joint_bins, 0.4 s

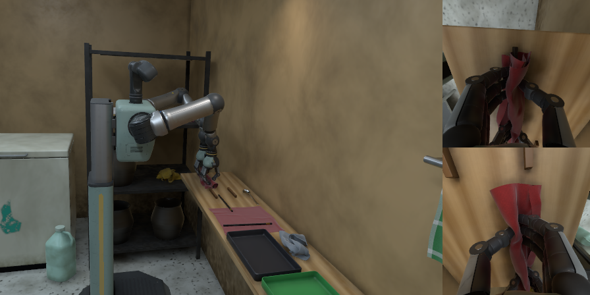R joints 113 -2 -125 99 -52 18 10, 467 35 22, 0 0 -100, -100 1 0, 5, tips 0 -10 143, 23 10 145, 0 13 146, -23 13 146. L joints 111 35 -125 117 -62 5 -13, 463 181 20, 1 -1 -100, 100 -2 1, 10, tips 0 12 143, 23 -15 146, 0 -15 146, -23 -13 145. Torso joints 709. Base. Camera -91 -1903 691, 29 93 -23, 96 -29 6

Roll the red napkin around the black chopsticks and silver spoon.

128 128 128 128 128 128 128 0 128 128 128 128 128 128 128 128 128 128 128 128 128 128 128 128 128 128 128 12 128 128 128 128 128 128 128 128 128 128 128 128 128 128 128 128
